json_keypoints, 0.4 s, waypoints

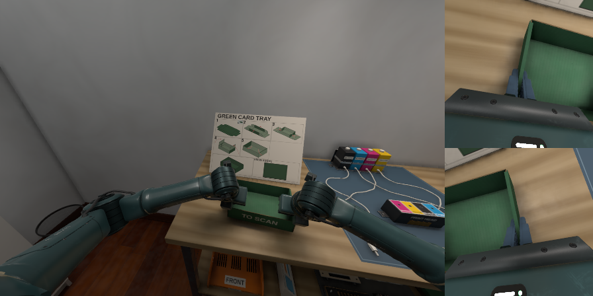R 494 -140 32, 51 -4 -86, -7 -100 0, 6. L 504 67 31, 50 -3 -87, -6 -100 0, 6. Base. Camera 118 19 464, 86 18 -48, 21 -98 0
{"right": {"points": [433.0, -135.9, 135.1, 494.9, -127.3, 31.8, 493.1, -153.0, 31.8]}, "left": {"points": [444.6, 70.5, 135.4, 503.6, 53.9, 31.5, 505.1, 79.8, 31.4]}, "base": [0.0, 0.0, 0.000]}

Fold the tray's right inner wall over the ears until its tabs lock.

{"right": {"points": [433.3, -136.0, 135.0, 495.3, -127.2, 31.7, 493.1, -154.5, 31.7]}, "left": {"points": [442.5, 74.3, 145.2, 500.8, 49.8, 41.6, 504.5, 86.3, 41.6]}, "base": [0.0, -0.1, 0.000]}
